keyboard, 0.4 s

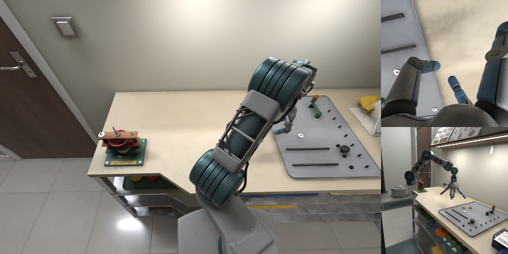R 365 639 504, -1 100 -1, -57 0 82, 32, tips 0 -26 157, 124 0 138, 0 25 158, -124 0 138. Base. Head -3 52. Camera 733, 0 78 62, 100 0 0

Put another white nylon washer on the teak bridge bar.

> d91 f19 w9 e1
